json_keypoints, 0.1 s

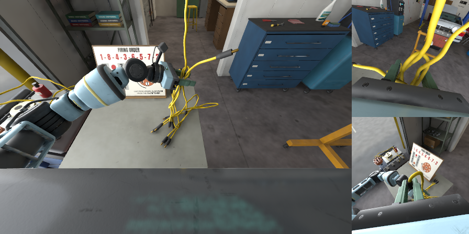R 489 -26 1455, 39 67 -63, 86 -51 0, 14. L 532 -56 1134, 25 -91 -34, -97 -26 0, 50. Base. Head 0 52. Camera 117 0 1414, 62 0 -79, 0 -100 0
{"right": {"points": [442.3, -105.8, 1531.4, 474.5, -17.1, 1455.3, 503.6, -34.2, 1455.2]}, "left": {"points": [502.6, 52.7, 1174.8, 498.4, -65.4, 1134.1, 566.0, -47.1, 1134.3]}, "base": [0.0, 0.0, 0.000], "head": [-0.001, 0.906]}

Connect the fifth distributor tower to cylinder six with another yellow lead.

{"right": {"points": [431.2, -127.3, 1556.1, 471.2, -38.9, 1484.8, 488.5, -49.0, 1484.7]}, "left": {"points": [503.4, 51.6, 1135.9, 499.4, -66.4, 1095.1, 567.0, -48.1, 1095.4]}, "base": [0.0, 0.2, 0.000]}
